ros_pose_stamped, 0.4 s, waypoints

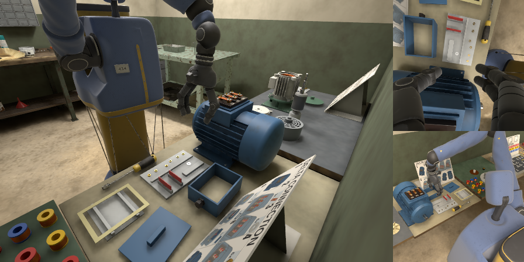R 660 9 223, -2 -14 -99, -97 -22 5, 75, tips 0 -50 177, 15 47 178, -15 48 178. Camera 1154 -419 534, -65 57 -51, 65 76 2
pose: {position: {x: 0.6604, y: 0.0086, z: 0.2233}, orientation: {x: 0.781, y: -0.620, z: 0.036, w: 0.062}}
gripper: {position: 0.0748}
thumb: {thumb_x: 0.0000, thumb_y: -0.0497, thumb_z: 0.1773}
index: {index_x: 0.0152, index_y: 0.0474, index_z: 0.1779}
middle: {middle_x: -0.0152, middle_y: 0.0478, middle_z: 0.1778}

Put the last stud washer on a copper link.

pose: {position: {x: 0.6463, y: -0.0393, z: 0.1422}, orientation: {x: 0.851, y: -0.507, z: 0.056, w: 0.121}}
gripper: {position: 0.0741}
thumb: {thumb_x: 0.0000, thumb_y: -0.0494, thumb_z: 0.1766}
index: {index_x: 0.0152, index_y: 0.0474, index_z: 0.1783}
middle: {middle_x: -0.0152, middle_y: 0.0478, middle_z: 0.1779}
